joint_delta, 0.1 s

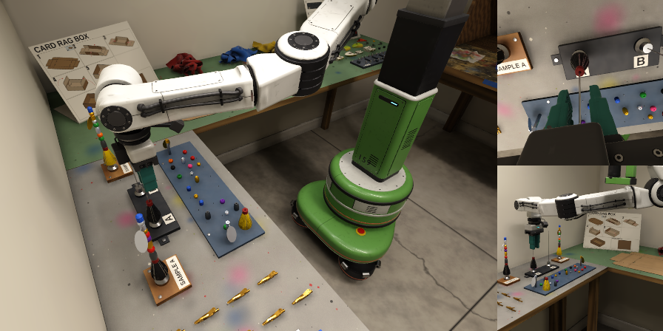R joints -34 78 85 52 -77 -87 -18, 956 43 984, 0 0 -100, 0 -100 0, 24. Torso joints 507. Base. Camera 1029 573 1447, -42 -63 -65, -84 55 0

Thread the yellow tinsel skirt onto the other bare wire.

R435494510627505483440500 B500500500
